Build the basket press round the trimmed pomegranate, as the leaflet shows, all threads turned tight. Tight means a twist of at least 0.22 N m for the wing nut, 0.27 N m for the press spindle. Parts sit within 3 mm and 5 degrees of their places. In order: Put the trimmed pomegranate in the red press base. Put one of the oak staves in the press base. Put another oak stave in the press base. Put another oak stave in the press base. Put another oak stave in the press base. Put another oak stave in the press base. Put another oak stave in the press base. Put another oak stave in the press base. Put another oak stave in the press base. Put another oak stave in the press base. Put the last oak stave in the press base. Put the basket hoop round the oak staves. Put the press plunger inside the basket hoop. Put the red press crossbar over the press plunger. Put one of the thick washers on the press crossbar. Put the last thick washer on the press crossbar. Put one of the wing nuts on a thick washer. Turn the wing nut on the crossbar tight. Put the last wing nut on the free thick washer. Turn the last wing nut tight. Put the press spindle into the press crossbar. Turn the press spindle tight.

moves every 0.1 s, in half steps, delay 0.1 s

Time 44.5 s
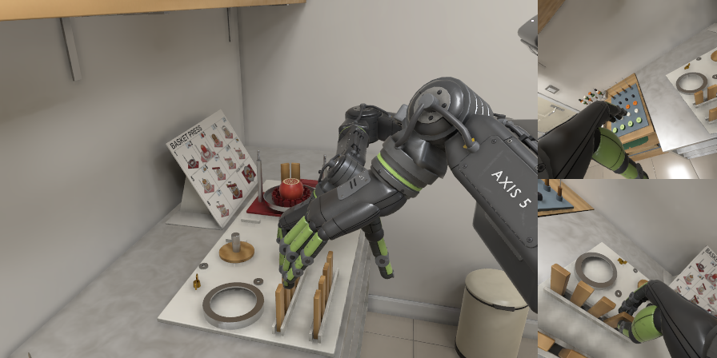C523 R512631453500600501405500531008t515533625i524555626m506557626r490540566l479539559e561576517 L520576359500600501600500491096t515512623i521394624m504394625r487393622l472396602e570560291

Rt501511497i498494498m499497498r500500499l500500499
Rt502518494i498491497m499494497r500500497l500500497
Rt502519493i498490496m499492496
Ri498489496r500500497l501500497
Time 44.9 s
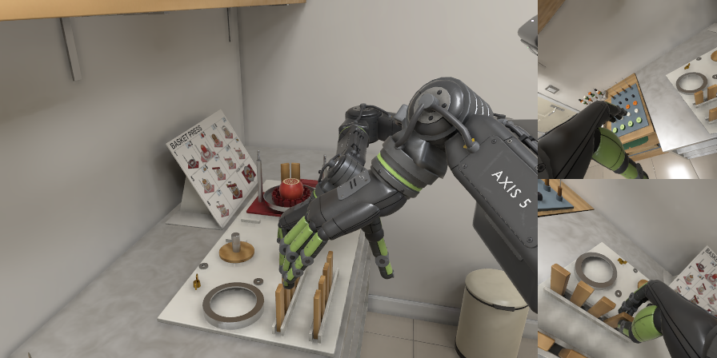C523 R512631453500600501405500531006t515534625i524554626m506556625r490540564l479539558e561576517 L520576359500600501600500491096t515512623i521394624m504394625r487393622l472396602e570560291

Rm500492496r500500497
R503498504l501501498
Rr500500497l500501498
hold
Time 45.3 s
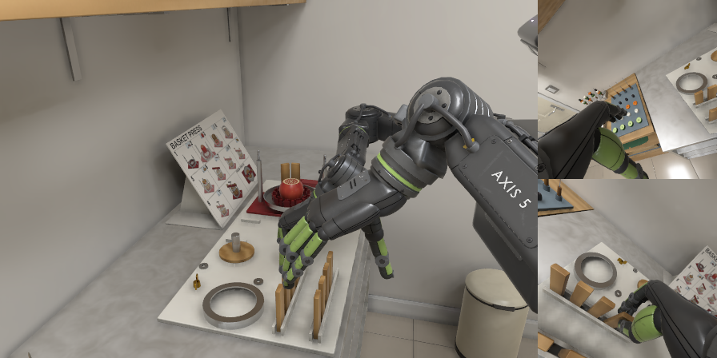C523 R512631453500600501405500531005t515535624i525554626m507555625r490540560l479540555e561576517 L520576359500600501600500491096t515512623i521394624m504394625r487393622l472396602e570560291

Rr500501497l500500498
hold
Rl500501498
R502490502r499501499
R502476502
R503460505
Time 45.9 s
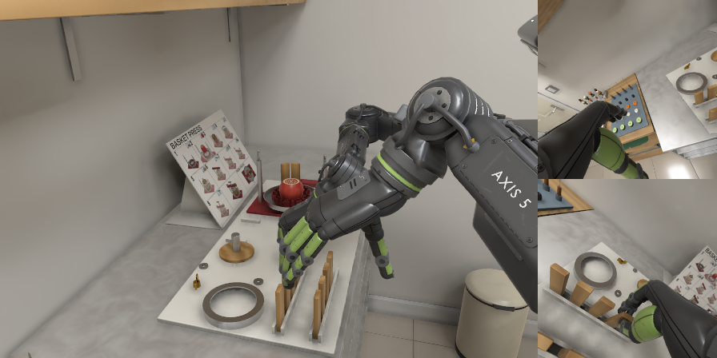C523 R512631453500600501405500531005t515535624i525554626m507555625r490541557l479541551e561576517 L520576359500600501600500491096t515512623i521394624m504394625r487393622l472396602e570560291

R503448514r500501499
R500446539500504500500
R496448570500508500500e541472541
R494454591500508500500
